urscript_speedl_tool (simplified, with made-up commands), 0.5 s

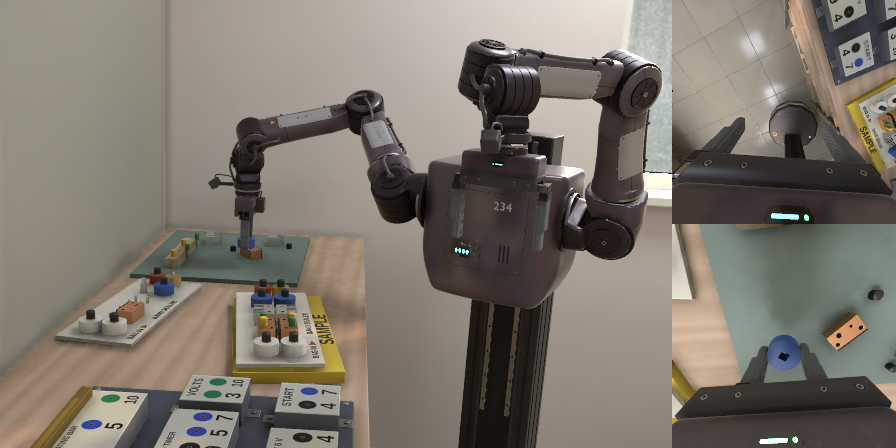R -208 473 1861, 0 100 0, 4 0 100, 44. L 246 242 1050, 0 100 0, -86 0 51, 110. Base. Camera 560, 1 22 98, 100 -5 0

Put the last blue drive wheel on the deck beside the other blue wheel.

right: speedl(in_tool([0.182, -0.123, -0.037, 0.00, 0.01, -0.34]), a=5)
right: rq_move(175)
left: speedl(in_tool([0.001, 0.002, 0.000, 0.00, 0.00, 0.00]), a=5)
left: rq_move(0)
set_base([0.000, 0.000, 0.000])
